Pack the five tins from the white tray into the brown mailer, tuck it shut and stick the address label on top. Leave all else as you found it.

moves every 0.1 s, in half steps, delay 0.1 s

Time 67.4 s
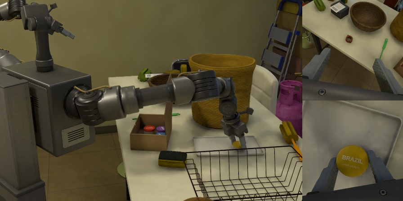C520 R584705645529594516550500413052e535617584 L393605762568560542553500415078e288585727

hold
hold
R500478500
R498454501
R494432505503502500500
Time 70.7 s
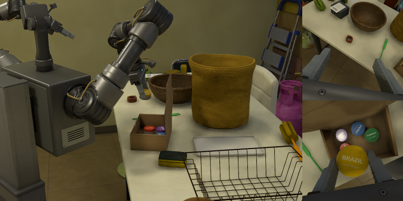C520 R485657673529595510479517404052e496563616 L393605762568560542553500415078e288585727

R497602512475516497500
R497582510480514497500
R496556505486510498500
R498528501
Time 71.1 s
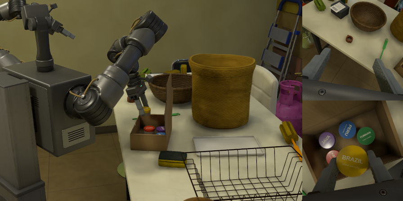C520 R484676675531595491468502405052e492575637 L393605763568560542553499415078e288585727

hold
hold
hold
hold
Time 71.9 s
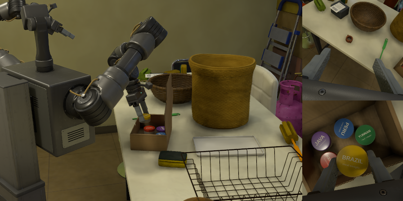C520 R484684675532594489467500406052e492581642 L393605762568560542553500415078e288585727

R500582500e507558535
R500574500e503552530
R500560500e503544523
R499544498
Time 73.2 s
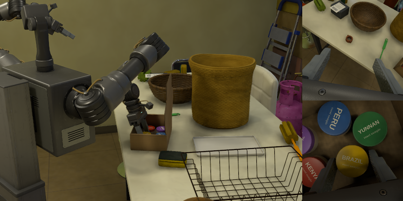C520 R484705675531594489467500406059e494598652 L393605762568560542553500415078e288585727

hold
R500476500 L495510496497508492500
R500450500 L491520494494516485500
R498426501 L485530494491522479500
R498412501500498500500 L486532495492526476500
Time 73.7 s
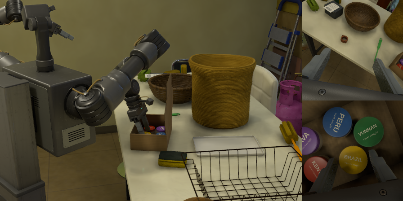C520 R484699675531594489467500406059e494594650 L392608761575557535546494412078e285594731

R501402504500492497500e481422462 L503534500493530475500
R504398509500484497520e474420459 L523532510495530476500
R504402515499472496500e471426459 L549526521497530482500
R505408516501466494500e473436458 L566518530499528486500
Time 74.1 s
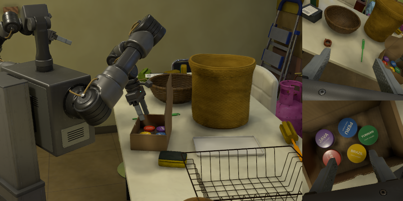C520 R484678677534594492475501403059e491580642 L393614763589543515525483405078e290628747

R504428512501470494500 L563508530501518492500e467424467
R503444508502478496500 L551500524503510498500e466376455
R503456508502482496500 L546494521504506502500
R504460509502482496500 L552494519504506502500
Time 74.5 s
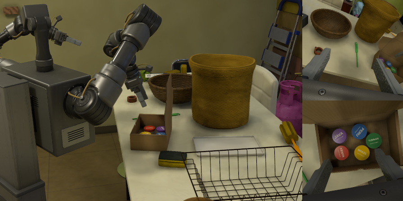C520 R485663679538592501496503400079e486567634 L406616769592540504511484402078e288612742

R508450514502476496500 L567490525506504508500
R511438514504470495500 L582484526508502517500
R514428512505466494500 L591476514511500524500
R518426511506462491500 L589468498513498530500
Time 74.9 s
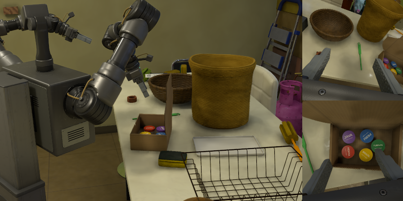C520 R486653682540591509513504401079e485563628 L419614774588547504510488401078e297593742

R521428511506462491500e498468444 L574470489513496530500
R524430515507462490500e503472440 L556474488512494526500
R528434514507462490500e513480438 L532484493508496517500
R531436514507462490500e521486439 L513492498503498508500
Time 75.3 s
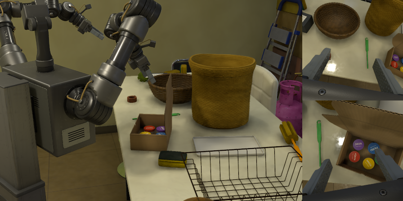C520 R491638685541588524540507409079e485556617 L433609772577563511514499401078e318569737

R538440514507462490500e527492439
R542444513507464490500
R548448511507464490500
R554450509509464488500
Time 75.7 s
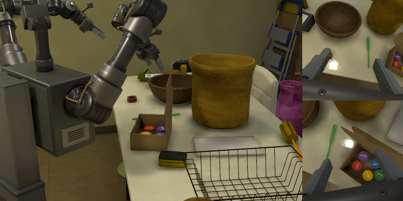C520 R499626688539583539563507423079e490554604 L434608773576564511515500401078e322566736

R560454507509462488500
R563456507509462488500
R569458508508464487500
R572462508508464487500
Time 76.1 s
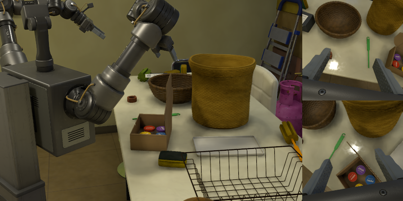C520 R513615690532577555584504445079e501559590 L434608772576564511515500401078e322566736

R566468508508466487500
R556474505507472490500e526522468
R537482502505482494500
R516492501
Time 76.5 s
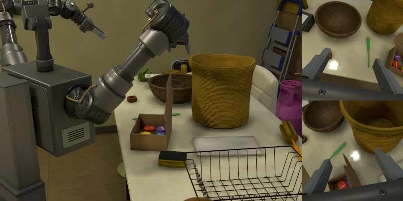C520 R525610691525572564593500463079e507564584 L434608772576564511515500401078e322566736

hold
hold
hold
B501500499
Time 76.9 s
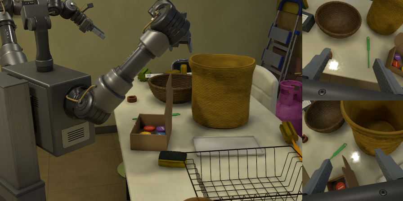C520 R525610691525572565593500464079e508564583 L434608773576564511515500401078e322566736

B505500492
B513500480
B522499465
R510504503 L510504503 B531499451
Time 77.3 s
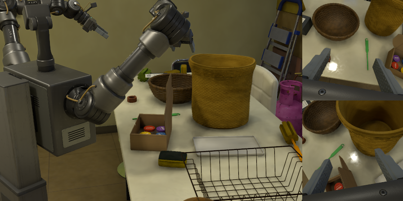C520 R529609688528572564592500460079e508564582 L440608772577564509511500401078e326566739

R513506500 L514504502 B538498441
B544497433
B547497427
L502498496 B549497425
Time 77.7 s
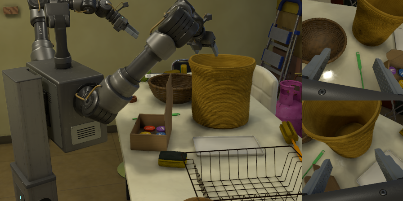C520 R558610668540572557582500442079e514564568 L489608770576564493491500400078e371566761

R498498497 L499498496 B550496423
B548496425
R502500496500502500500 B546497431
B541497440
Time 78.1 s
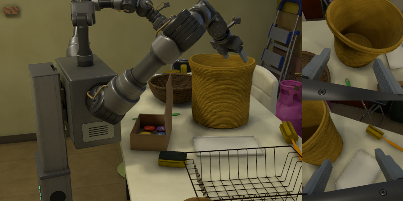C520 R579610644550572548569500427079e516564556 L532608757573564478471500404078e409566771

B535498447
R493496500 B527498458
L491496502 B519499473
R492496503 B510499486
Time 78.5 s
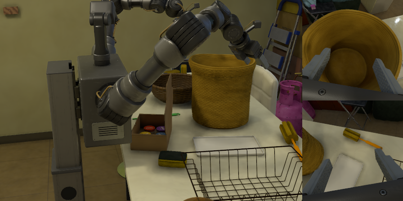C520 R592610624557572540557500418079e517564545 L562608742569564467457500410078e445566774

R495496506499498498500 L491498504 B501499494
B493499490
B486499479
R494498495 B480500467
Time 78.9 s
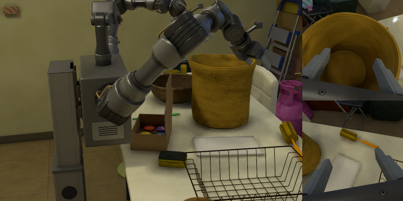C520 R591610621558572538555499417079e516564544 L563609740568564465455500411078e450566774

R497500490 L500496493 B474500456
L500496493 B469501447
B464502439
R494496499 B460502433
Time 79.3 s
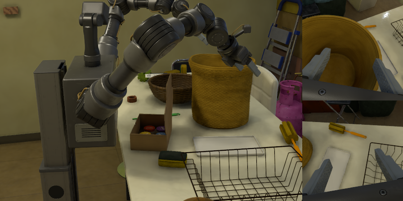C520 R576610599562572531544500410079e494564534 L564608721564564457444500417078e455566771

R496496501500502500500 L497498500 B455503428
R496498501 B452503422
B449504417
R496498498 L496498498 B448504416
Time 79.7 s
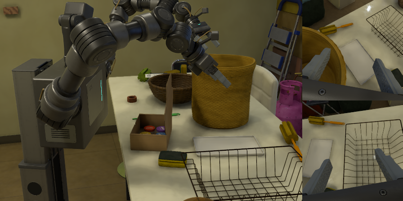C520 R545610569567572516524500403079e453564522 L558608691553564445428500430078e463566762

B446505414
R497498502 B447505415
B448505417
B449505422
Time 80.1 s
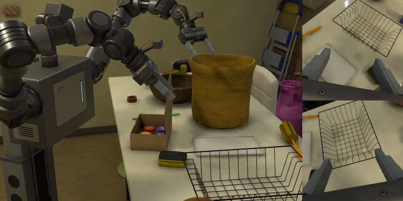C520 R495610540570572497496500400079e388564521 L542608653536564432412500453078e471566746

B451504426
B455504432
R502500503 L501500504 B460503438
B464503445
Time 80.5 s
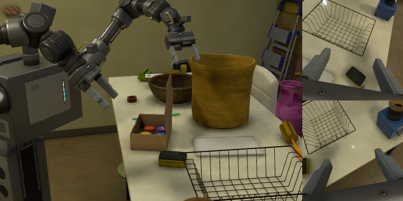C520 R457610529568572484477500403079e354564529 L525608631523564427404500471078e472566738

R506502501 L504502502 B469502455
B474502462
R504500502 L504500502 B481502472
B487501481
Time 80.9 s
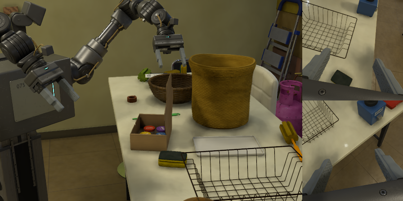C520 R429610526565572475464500407079e322564542 L509608618512564424401500484078e473566729

R506502498 L504502499 B494501491
R507502500500498500500 L506504501 B497501501
B493501512
B485501525
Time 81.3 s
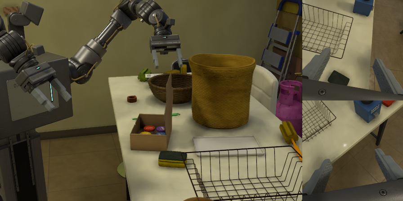C520 R427610527565572475464500407079e319564544 L508608618512564424401500485078e472566730

R496496505 L495496506 B478500540
L492492513 B472500553
R497496510 B465499565
R502498506 L500500507 B461498574
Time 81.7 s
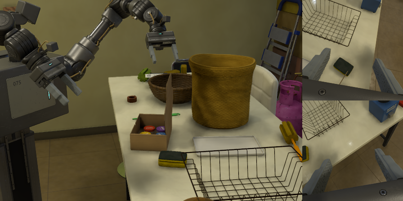C520 R434610542567572482474500403079e325564547 L505608642519564426403500475078e460566746

B458497582
B455497585
B455496585
B454496585
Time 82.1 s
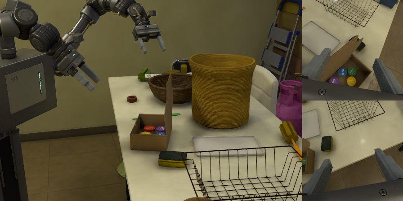C520 R447610576570572497496500400079e338564556 L494609689535564432411500454078e428567779

B455496583
B458496576
B462497570
B466497560
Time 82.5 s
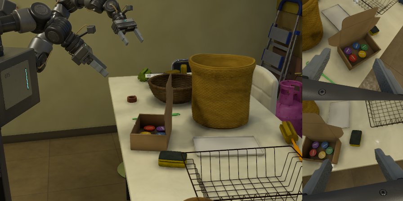C520 R451609613569572513519500402079e350564569 L471608734550564442424500435078e386567806

B471498550
R501502494 L501498494 B478498538
L504500495 B485498524
B493499512
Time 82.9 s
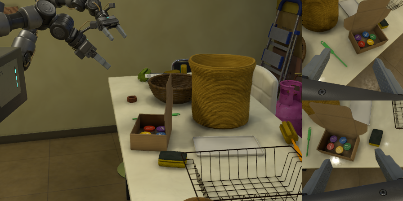C520 R449609635566572522532499405079e356564578 L452608757558564449434500425078e355567818

R505504494 L508502494
R505504494 L508502494
hold
hold
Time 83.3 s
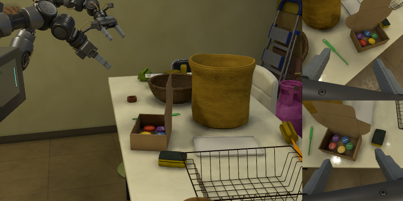C520 R450610635566572523533500406079e356564579 L452608758558564450435500424078e351566819

hold
hold
hold
hold
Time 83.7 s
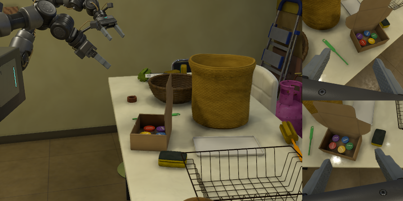C520 R449610636566572523533500406079e356564579 L451608758558564450435500424078e351566819

hold
hold
B500500500
L498498511499498498500
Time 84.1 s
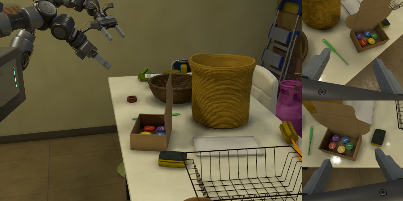C520 R449610635566572523533500406079e356564579 L452608758558564450434500424078e351566819

L499498531498496497500
L498498557497492492500
L496500584496488491500
L490508603493486490500
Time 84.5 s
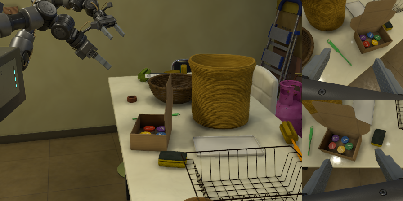C520 R449610635566572523533500406079e356564579 L451608766562561451438501422078e348569823

L486520614492486489500
L484536615490486487500
L486552604489486488500
L486570584487490490500
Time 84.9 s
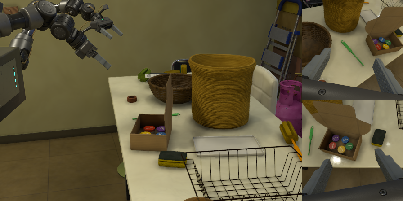C520 R449610636566572523533500406079e356564579 L448614792573551454447500415078e336588840

L491584557487496492500
L498592524488502494500e500632543
L506594491491506494500e517628530
L510590460494512495500e533624517
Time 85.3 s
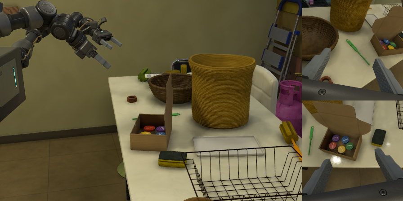C520 R449610636566572523533500406079e356564579 L447630799575544451447496415078e333609848

L514580436496516495500e546616505
Re502500499 L515568421498518494500e556600495
L513552415500520493500e556582488
L510536414502520493500e557568482
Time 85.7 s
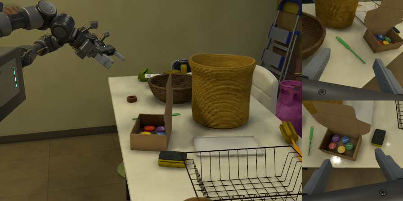C520 R449610636566572523533500406079e356564579 L450647783570538440436496423078e345636849

L506526425502518493500e550548483
L504516442502512496500e535530486
L501510464500508497500
hold
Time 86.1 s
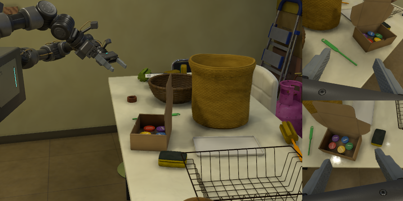C520 R449610635566572523533500406079e356564579 L451651771566537434429500429078e353643846

L498502497
hold
hold
hold
B501500497
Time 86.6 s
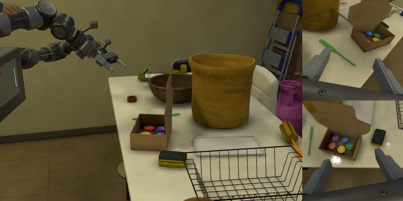C520 R449610635566572523533500406079e356564579 L451651770565537433429500430078e354644846

B507500488
B513500479
B513500478
hold
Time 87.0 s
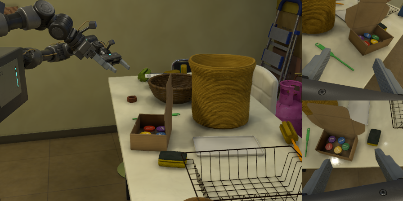C520 R450610628567572520528500404079e354564576 L459651762562537430425500434078e365644842

hold
hold
hold
hold
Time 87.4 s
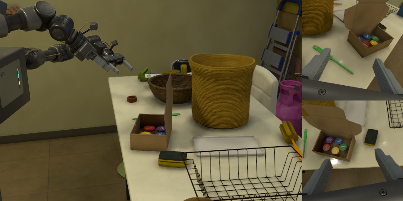C520 R450609628567571519528500404079e355564575 L459651762562536430425500434078e366644842

hold
hold
hold
L497498502
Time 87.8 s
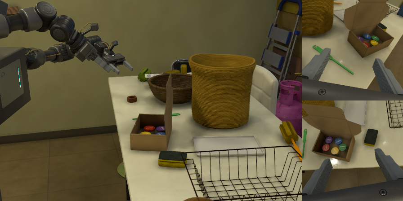C520 R451610627567572519528500404079e354564575 L459651762561537430425500434078e366644842

hold
hold
R509512498500496500500 L514498492500502503500
R520528500500488500500 L530496483498506504500
